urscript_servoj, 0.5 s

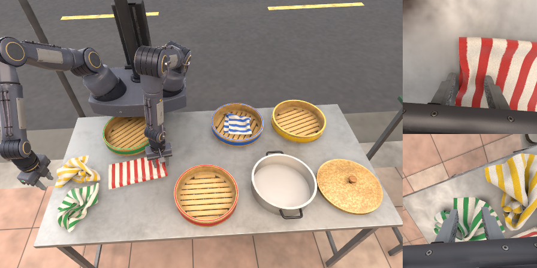R joints 14 45 -4 85 -24 47 -74, 520 -340 880, -1 0 -100, -96 28 1, 36. L joints -23 66 -17 112 -20 8 45, 384 93 755, 1 -3 -100, 16 -99 3, 45. Torso joints 565. Base. Camera 1113 254 1796, -65 3 -76, 7 100 -2
servoj([0.2376, 0.7925, -0.0644, 1.4817, -0.4133, 0.8196, -1.2874]) # right
rq_move(171) # right
servoj([-0.4089, 1.1548, -0.2925, 1.9603, -0.3541, 0.1310, 0.7883]) # left
rq_move(150) # left
set_torso([0.565])
set_base([0.000, 0.000, 0.0000])

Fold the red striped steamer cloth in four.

servoj([0.2376, 0.7933, -0.0643, 1.4803, -0.4132, 0.8205, -1.2875]) # right
servoj([-0.4048, 1.1674, -0.2933, 1.9530, -0.3538, 0.1253, 0.7872]) # left
